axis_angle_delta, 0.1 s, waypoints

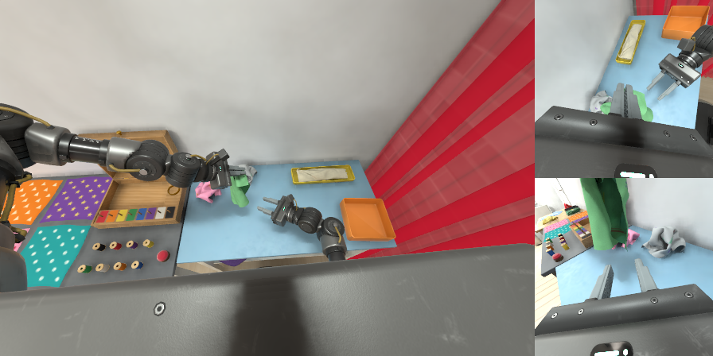R 441 -15 138, 52 80 -30, 84 -54 0, 39. L 492 55 317, 37 -67 -64, -91 -14 -38, 3. Base. Head -5 57. Camera 120 -6 837, 54 -5 -84, -9 -100 0

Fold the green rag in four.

right position: 1.4 1.8 -1.0; rotation: 0.41 -0.36 -0.84 0.4; gripper: 3.7
left position: 0.0 -0.1 0.0; rotation: 0.30 0.36 -0.88 0.1; gripper: 0.0
base: 0.0 0.0 0.0
head: 0.1 0.0
